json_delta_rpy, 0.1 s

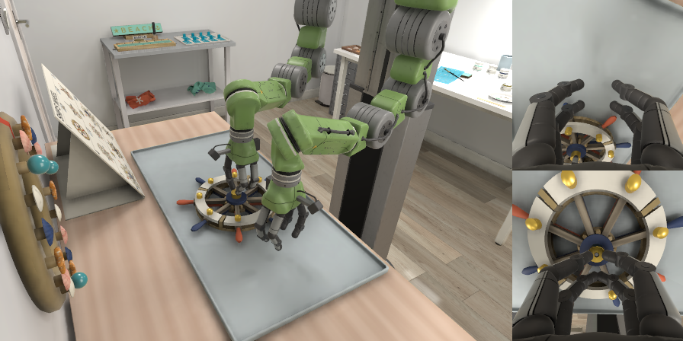R 495 78 61, 0 0 -100, 5 -100 0, 12, tips 18 -14 145, 18 14 145, -18 5 146, -18 -6 145. L 512 301 72, 0 0 -100, 97 26 0, 40, tips 19 28 147, 18 -28 147, -18 -28 146, -18 28 146. Base. Camera 877 795 630, -43 -73 -54, -87 50 3

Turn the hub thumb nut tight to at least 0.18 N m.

{"right": {"position": {"x": 0.5, "y": 2.0, "z": 0.0}, "rotation": {"roll": -0.3, "pitch": 0.0, "yaw": -11.2}, "grip": 0.00, "thumb": {"thumb_x": 0.8, "thumb_y": 1.0, "thumb_z": -1.0}, "index": {"index_x": 0.0, "index_y": -1.1, "index_z": -1.0}, "middle": {"middle_x": 0.0, "middle_y": -1.0, "middle_z": -1.0}, "ring": {"ring_x": 0.0, "ring_y": 1.1, "ring_z": -1.0}}, "left": {"grip": 0.32}}
